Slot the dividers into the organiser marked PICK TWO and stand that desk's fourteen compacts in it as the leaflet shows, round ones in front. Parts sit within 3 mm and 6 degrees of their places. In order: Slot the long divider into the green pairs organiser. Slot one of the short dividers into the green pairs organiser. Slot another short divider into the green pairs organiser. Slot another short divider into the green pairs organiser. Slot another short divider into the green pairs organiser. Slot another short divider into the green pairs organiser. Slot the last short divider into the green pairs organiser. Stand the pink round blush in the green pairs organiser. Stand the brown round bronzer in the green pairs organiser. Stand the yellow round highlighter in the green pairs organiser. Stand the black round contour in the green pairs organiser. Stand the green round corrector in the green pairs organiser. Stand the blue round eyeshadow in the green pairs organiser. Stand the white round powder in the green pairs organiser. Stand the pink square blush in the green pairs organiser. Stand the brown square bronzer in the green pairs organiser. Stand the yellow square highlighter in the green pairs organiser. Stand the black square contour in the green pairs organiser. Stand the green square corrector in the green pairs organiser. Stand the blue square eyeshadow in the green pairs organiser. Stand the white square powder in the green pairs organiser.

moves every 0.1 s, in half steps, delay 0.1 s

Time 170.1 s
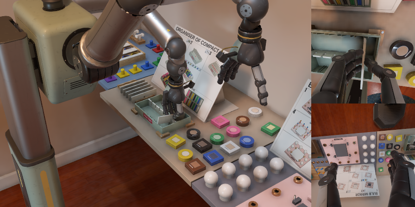C534 R558652494499600500447499585126t500425645i523574647m500574647r477574647e490569460 L512744596495600508553510415000t500509643i523492646m500493646r477494646e474632637

hold
hold
L496488502499500502500
L496476502497500505500
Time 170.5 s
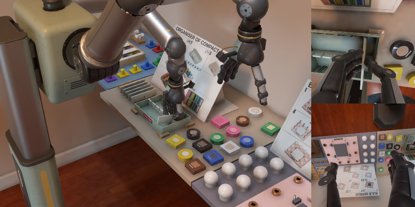C534 R558651494499600500447499585126t500425645i523574647m500574647r477574647e490569460 L512744596495600508553510416000t500509643i523492646m500493646r477494646e474632637

L498460503495500508500
L499452502491500511500t500477487i500513494r500515493
L499464502493500507500
L499480502498500503500
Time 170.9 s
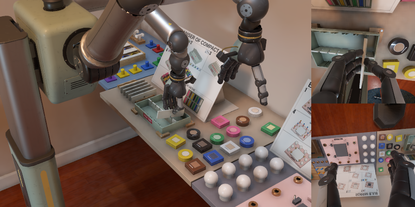C534 R558651494499600500447499585126t500425645i523574647m500574647r477574647e490569460 L512737596489599504552509415000t500509643i523492646m500493646r477493646e473629639

L499490502
L499494502
L499496502
L499496502
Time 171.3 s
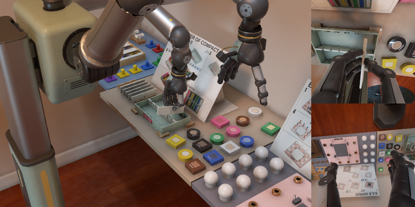C534 R558651494499600500447499585126t500425645i523574647m500574647r477574647e490569460 L513734597488599503552509415000t500509643i523492646m500493646r477493646e473627639

hold
hold
hold
L497492501
L497486501501500498500
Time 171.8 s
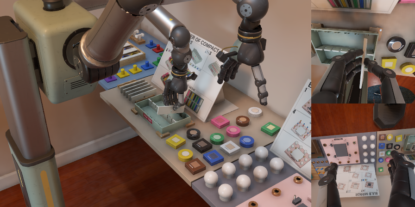C534 R558651494499600500447499585126t500425645i523574647m500574647r477574647e490569460 L513734597488599503552509415000t500509643i523492646m500493646r477493646e473627639

hold
L496496500501500498500t500478488m500514493r500516492
hold
L497498501
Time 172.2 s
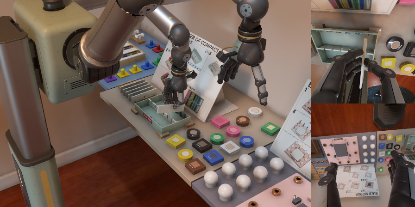C534 R558651494499600500447499585126t500425645i523574647m500574647r477574647e490569460 L513732597489599504552509415000t500509643i523492646m500493646r477493646e473626639

hold
L497498501501500498500
L497500501504500493500
L496504500507500488500
L496508500513500480500
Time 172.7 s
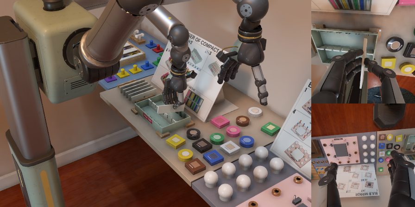C534 R558651494499600500447499585126t500425645i523574647m500574647r477574647e490569460 L513732597491599505552509415000t500509643i523492646m500493646r477493646e472625639

L497510498516498475500
L495510497515500476500
L495508497512500481500
L497504498507500488500
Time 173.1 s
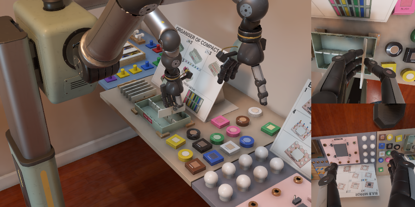C534 R558651494499600500447499585126t500425645i523574647m500574647r477574647e490569460 L513734597506599515554509416000t500509643i523492646m500493646r477493646e473625638

L498502499504500493500
hold
L496500502501500498500
L496498502
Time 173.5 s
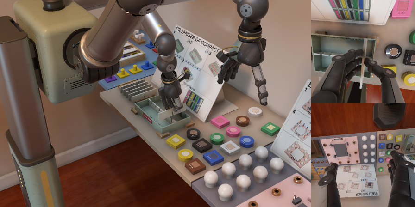C534 R558651494499600500447499585126t500425645i523574647m500574647r477574647e490569460 L513735596513597519555509417000t500509643i523492646m500493646r477493646e473625637

hold
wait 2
L497500501
L496502500
L496504500
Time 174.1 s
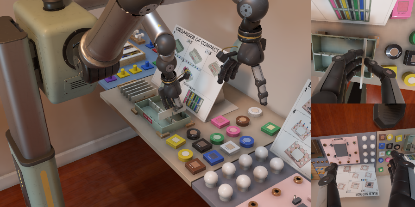C534 R558651494499600500447499585126t500425645i523574647m500574647r477574647e490569460 L513735596513597519555509417000t500509643i523492646m500493646r477493646e473625637

L497506501
L496508502498500499500i500512495r500517491
L497508501
L497508501
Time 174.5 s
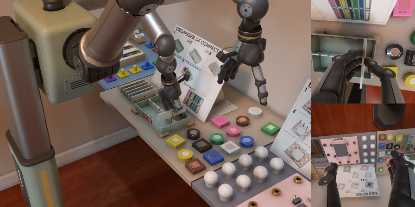C534 R558651494499600500447499585126t500425645i523574647m500574647r477574647e490569460 L513737596513597519555509417000t500509643i523492646m500493646r477493646e473626637

L497508501
L499506502
L502504501
L502502501501500498500
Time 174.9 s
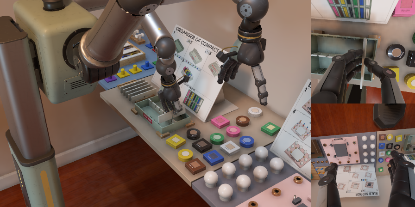C534 R558651494499600500447499585126t500425645i523574647m500574647r477574647e490569460 L513739596513597519555509417000t500509643i523492647m500493646r477494646e474628637

L497504501503500495500
L494504501504500493500
L496506500504500493500
L496508500504500493500
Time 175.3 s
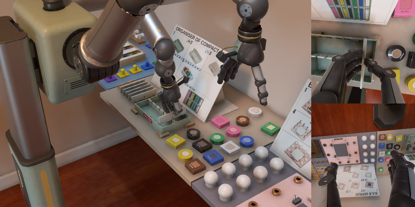C534 R558651494499600500447499585126t500425645i523574647m500574647r477574647e490569460 L513740596516597521555509417000t500509643i523492647m500493646r477494646e474628636

L494510499504500493500
L494510499503500495500
L496512500502500497500
L497512501
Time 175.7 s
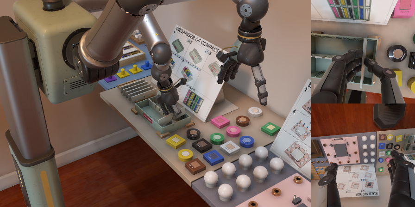C534 R558651494499600500447499585126t500425645i523574647m500574647r477574647e490569460 L512741596520595523555509417000t500509643i523492646m500493646r477494646e475629634

L497514501
L497518501t500479489
L497498501t500477487i500514493m500514494r500513494
hold
